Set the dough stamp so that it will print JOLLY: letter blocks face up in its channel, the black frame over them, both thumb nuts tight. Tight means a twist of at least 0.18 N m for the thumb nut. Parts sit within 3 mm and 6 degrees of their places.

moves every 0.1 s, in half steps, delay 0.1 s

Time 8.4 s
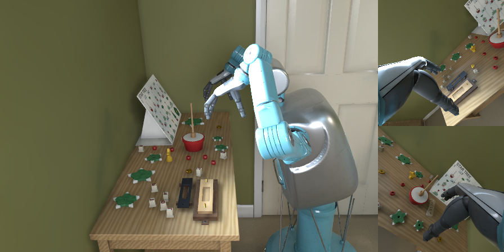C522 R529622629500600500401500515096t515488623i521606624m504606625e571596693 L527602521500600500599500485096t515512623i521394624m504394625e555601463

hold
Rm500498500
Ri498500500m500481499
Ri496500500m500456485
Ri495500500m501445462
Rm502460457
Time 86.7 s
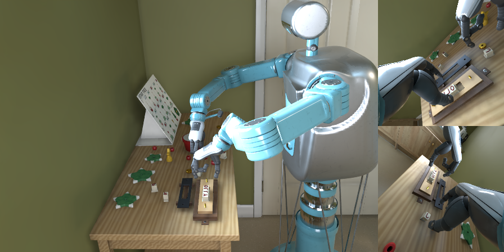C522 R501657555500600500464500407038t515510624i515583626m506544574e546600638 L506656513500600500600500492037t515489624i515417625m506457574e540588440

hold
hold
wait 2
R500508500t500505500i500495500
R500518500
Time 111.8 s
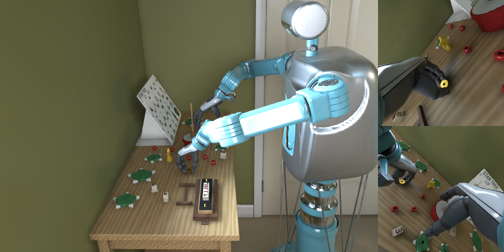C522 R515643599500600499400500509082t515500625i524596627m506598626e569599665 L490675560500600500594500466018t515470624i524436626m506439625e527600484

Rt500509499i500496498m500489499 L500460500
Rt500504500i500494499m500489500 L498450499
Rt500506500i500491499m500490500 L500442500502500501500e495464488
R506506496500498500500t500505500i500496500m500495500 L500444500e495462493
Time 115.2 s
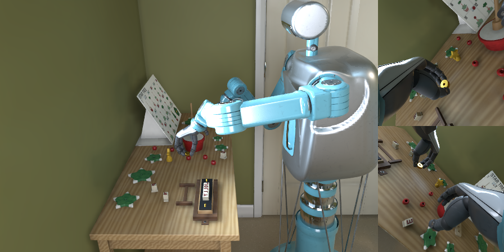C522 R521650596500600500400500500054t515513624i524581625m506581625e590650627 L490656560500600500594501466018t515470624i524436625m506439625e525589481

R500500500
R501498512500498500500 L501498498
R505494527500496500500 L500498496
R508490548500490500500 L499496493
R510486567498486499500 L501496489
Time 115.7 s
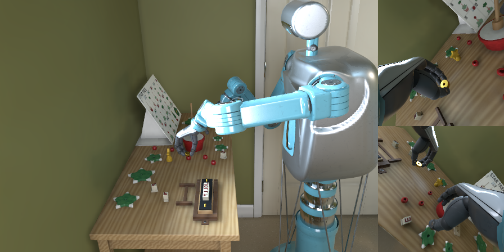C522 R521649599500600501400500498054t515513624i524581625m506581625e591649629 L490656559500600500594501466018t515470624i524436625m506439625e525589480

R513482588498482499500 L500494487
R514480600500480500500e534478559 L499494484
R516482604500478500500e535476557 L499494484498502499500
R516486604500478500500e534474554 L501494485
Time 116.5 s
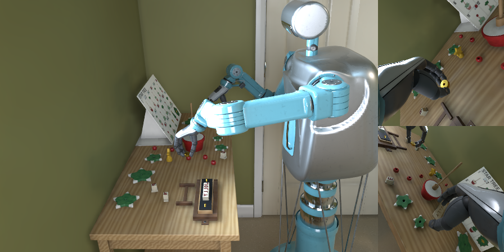C522 R527645639500600500405500467054t515513624i524581625m506581625e605640651 L490653553500600500594500465018t515470624i524436625m506439625e526586475

R512538599500470500500e517478528 L498494486501502498500
R511536596502470501500e507474528 L497494488
R511534588503474499500 L497494488500502500500
R511528574503478499500 L498496490
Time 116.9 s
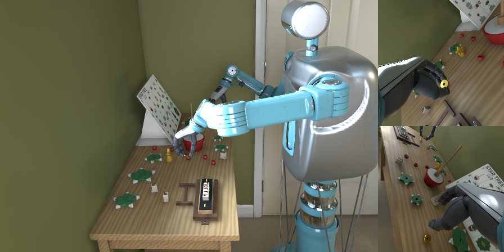C522 R530653663500600499416500445054t515513624i524581625m506581625e609634659 L489652550500600500593500464018t515470624i524436625m506439625e526585471

R508520553502484501500 L499498493
R504514533502490501500 L498498495
R501506516
R500502504501498498500
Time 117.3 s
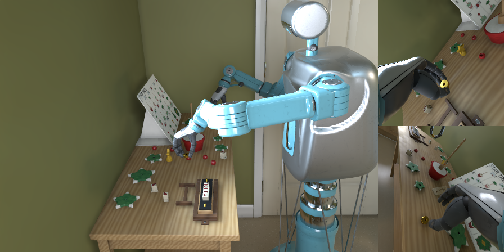C522 R532657673500600500422500437054t515513624i524581625m506581625e608631661 L489652549500600500593500463018t515470624i524436625m506439625e527585470

hold
hold
hold
hold
R500510500t500503500i500497500m500497500
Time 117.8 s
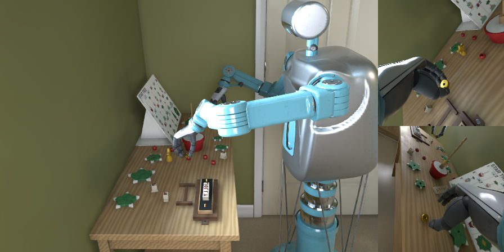C522 R532657674501600500423500436054t515513624i524581625m506581625e607631662 L489652549500600500593500463018t515470624i524436625m506439625e527585470

R500522500t500505500i500495500m500495500
R499538502i500495500m500495500
R499552502499500502500t500504500i500495500m500495500
R501558503t500504500i500495500m500495500 Lt502487496i498510497m501504498
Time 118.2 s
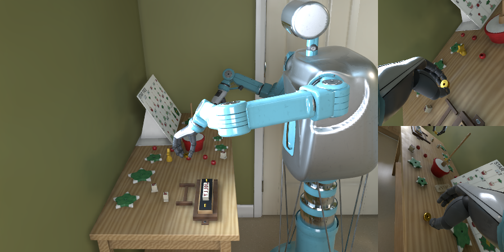C522 R532663674500600500423500436045t515517624i524576625m506576625e608632660 L489652549500600500593500463018t515470624i524436625m506439625e527585470

R499556502t500504500i500495500m500495500
R500546500t500504500i500495500m500495500
R500532500t500504500i500495500m500495500
R500520500t500504500i500495500m500495500
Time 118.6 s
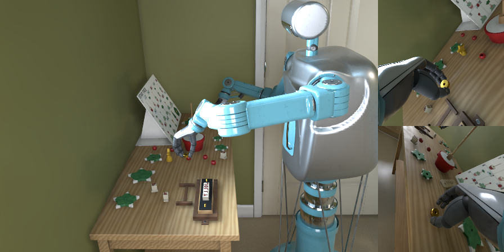C522 R532674674500600499423500436034t516521624i524570625m506570625e608635658 L489652549500600500593500463018t515471624i523437625m507439625e527585470

R500512500t500504500i500495500m500495500
R500506500t499504500i500495500m500495500
Rt499504500i500495500m501495500
Rt500505500i500494500m501495500
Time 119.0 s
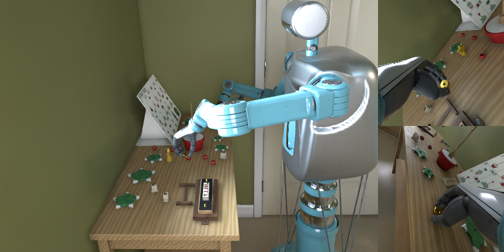C522 R532677674500600500423500436022t515526624i524563626m506563626e608636657 L489652549500600500593500463018t515471624i523437625m507439625e527585470

Rt500501500i500494500m500499500
Rt500503499i500499499m500498499
Rt501508498i499498499m499496498
Rt501512497i499497498m500495498
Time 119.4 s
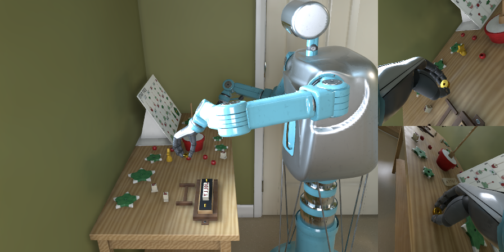C522 R532676674500600500423500436020t515526625i524561626m507562626e608636657 L489652549500600500593500463018t515471624i523437625m507439625e527585470

hold
R500498500i499495499m500495498
R500492500i499495499 Lm500503499
R500482500
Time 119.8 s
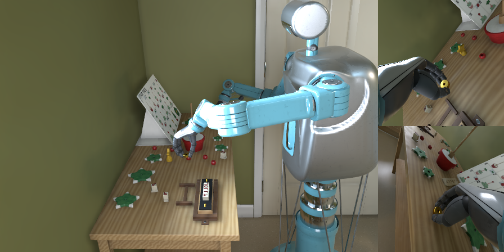C522 R532676674500600500423500436019t515528624i524561626m507562625e608636657 L489652549500600500593500463018t515471624i523437625m507439625e527585470

R500470500
R500456500
R500444500
R498438499500498500500
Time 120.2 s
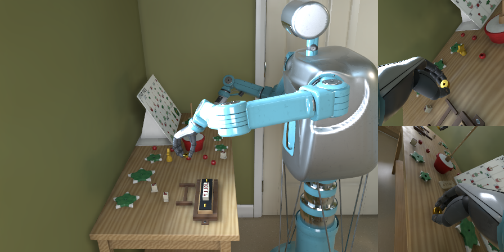C522 R532667674500600500423500436019t515528624i524561626m507562625e608633659 L489652549500600500593500463018t515471624i523436625m507438625e527585470

R496442498500494500500
R494448499500490500500e480484513
R490460497500486500500
R487472498500486500500
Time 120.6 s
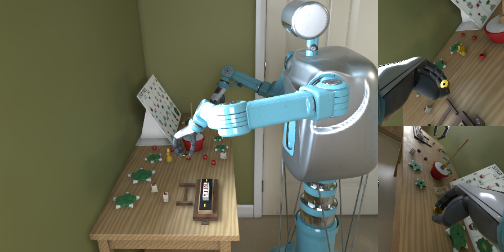C522 R530656674500600500428500431019t515528624i524561626m507562625e605629662 L489652549500600500593500463018t515471624i523436625m507438625e527585470

R489482499500486500500
R494490499500490500500
R496496500500494500500
hold
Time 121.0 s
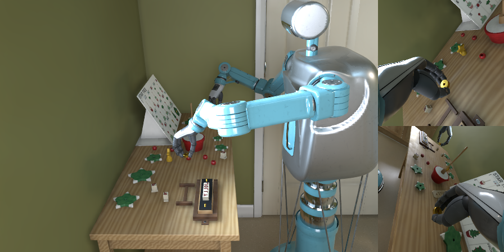C522 R529653674500600500433500426019t515528624i524561626m507562625e602627664 L489652549500600500593500463018t515471624i523436625m507438625e527585470

hold
hold
B499503500
B498511500
B496522500
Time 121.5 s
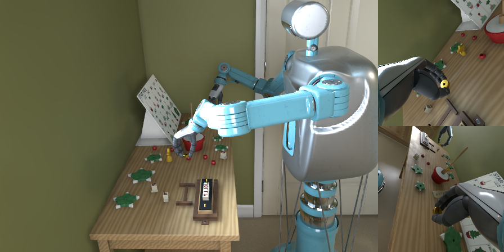C522 R529653674500600500433500425019t515528624i524561626m507562625e601627664 L489652548500600500593500463018t515471624i523436625m507438625e527585469

B494534501
B492543501
B490551500
B489557500
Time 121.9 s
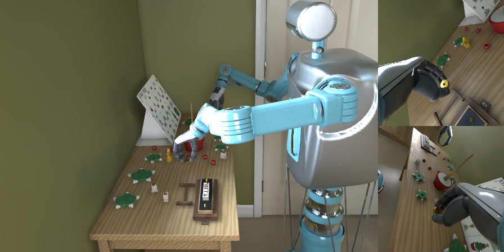C522 R530653656500600500433500425019t515528624i524561626m507562625e603627643 L490652531500600500593500464018t515471624i523436625m507438625e529585449

B489560500
B488561501
R500500500 B488561501
B489558500
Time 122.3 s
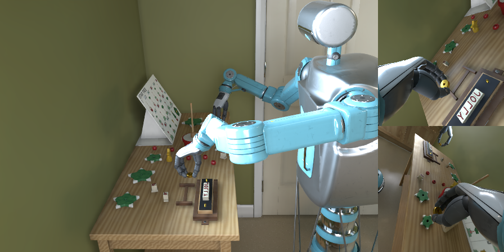C522 R532653632500600500433500425019t515528624i524561626m507562625e605627622 L493652507500600500593500464018t515471624i523436625m507438625e531585428

B490553500
B492546500
B493537500
B495526500
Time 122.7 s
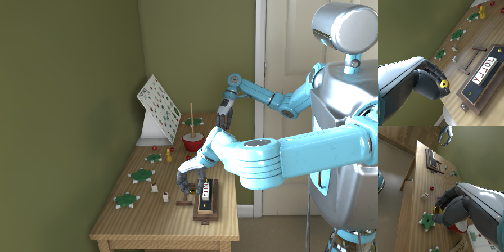C522 R534653605500600500434500425019t515528624i524561626m507562625e608627594 L495652480500600500593500464018t515471624i523436625m507438625e533585399

B497515501
Rt500509498
hold
hold
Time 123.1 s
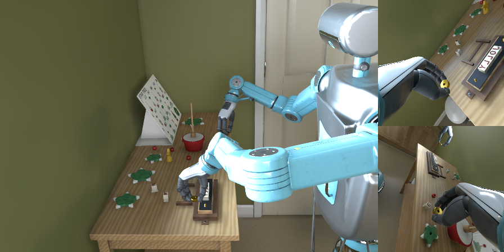C522 R535653599500600500434500425019t515528624i524561626m507562625e608627590 L496652474500600500593500464018t515471624i523436625m507438625e534585395

hold
hold
hold
hold
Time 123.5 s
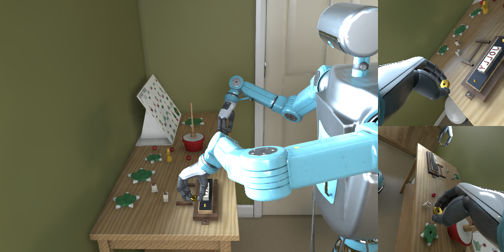C522 R535653599500600500434500425019t515528624i524561626m507562625e608627590 L496652474500600500593500464018t515471624i523436625m507438625e534585395

R498500490500496500500 L505500503500496500500
R493500479500490500500 L510500507500492500500
R487502463500484500500 L518502513500488500500
R481504447500476500500 L524504519500482500500
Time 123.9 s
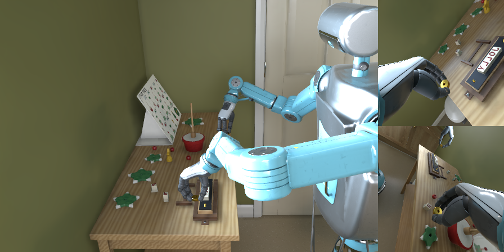C522 R534653597500600500436500423019t515528624i524561626m507562625e607627590 L497652475500600500594500467018t515471624i523436625m507438625e534585396

R475506432500470500500e479494498 L532504522500476500500
R473506422500466500500e472494498 L535504524500472500500
R474506421498464499500 L539504525499470502500
R473506418498464499500t501511498i499494498m500494498e456500485 L539506525500470500500
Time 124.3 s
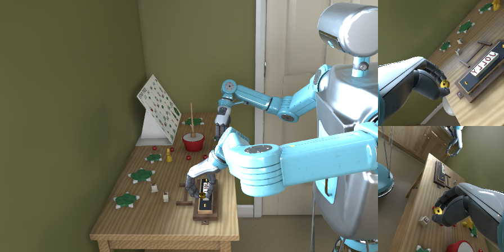C522 R529654583500600501454501411019t515528624i524561626m507562625e602627589 L503652479500600500599500483018t515471624i523436625m507438625e533587403

R472504420500464500500e457492488 L532504525500472500500
R475502423499466502500t501511497e452494484 L525504521498474499500
R473502427497466501500t501513497i499494498e451490483 L514504518498474499500
R473504431498464499500t501512497e448488479 L505504513500474500500
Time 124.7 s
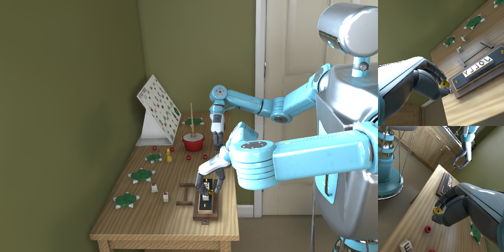C522 R523655564500600500483500401018t515528624i524560625m507562625e589625584 L511654485500600500600500507018t515471624i523437625m507438625e533591416

R474502434500464500500t501510497i499495498m499495498e445488476 L496504509500476500500
R475500437500464500500t501511497m499494498e445484476 L488504505500478500500
R474498439500464500500t501513497i499494498e446480474 L487504505500478500500
R474498439499466502500m500493497e445476471 L486504506500478500500
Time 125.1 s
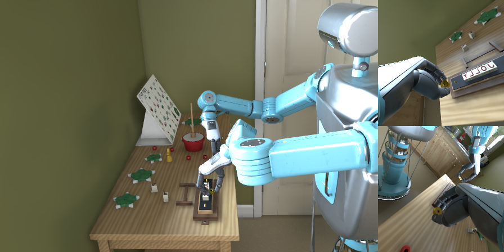C522 R518656551500600500507500400018t515528624i524561625m506562626e580623580 L510654487500600500597500523018t515470624i523437625m507438625e533592420

R474500439499466502500e445480462 L486502506499478502500
R474500439500464500500i499493498e445478458 L486502506499478502500
R477502442500468500500t501513496e447476459 L487508505500478500500
R478506449500472500500e457482457 L488512503500482500500e509528518
